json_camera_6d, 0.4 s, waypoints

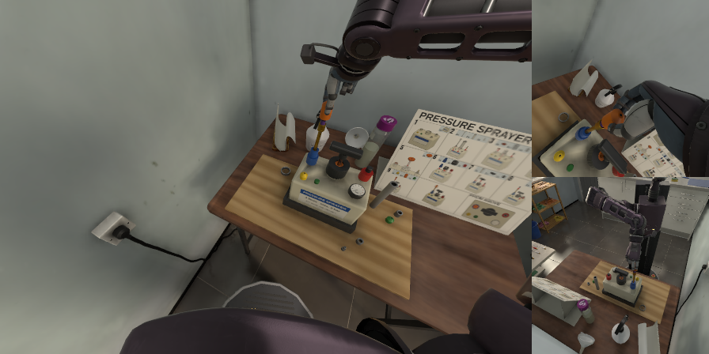R 147 -169 430, -2 59 81, 25 -78 57, 20, tips 12 21 104, 19 54 105, 6 53 105, -8 36 47, -18 35 42. Base. Camera 606, 0 -60 -80
{"arm": {"position": [0.147, -0.169, 0.430], "rotation": [-0.968, -0.214, 0.130, 0.249, -0.781, 0.573], "gripper": 0.020, "thumb": [0.012, 0.021, 0.104], "index": [0.019, 0.054, 0.105], "middle": [0.006, 0.053, 0.105], "ring": [-0.008, 0.036, 0.047], "little": [-0.018, 0.035, 0.042]}, "base": [0.000, 0.000, 0.000]}

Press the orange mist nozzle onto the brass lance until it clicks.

{"arm": {"position": [0.147, -0.163, 0.439], "rotation": [-0.968, -0.215, 0.129, 0.250, -0.782, 0.572], "gripper": 0.005, "thumb": [0.012, 0.030, 0.102], "index": [0.019, 0.048, 0.103], "middle": [0.006, 0.049, 0.103], "ring": [-0.009, 0.037, 0.047], "little": [-0.018, 0.035, 0.042]}, "base": [0.000, 0.000, 0.000]}
